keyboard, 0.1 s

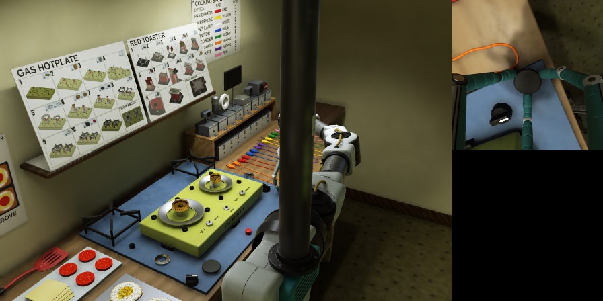R 232 889 1454, 0 100 0, 5 0 -100, 39, tips 0 -27 199, 23 13 199, -22 12 199. Base. Camera 914, 0 44 90, 100 1 0

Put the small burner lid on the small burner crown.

> x15
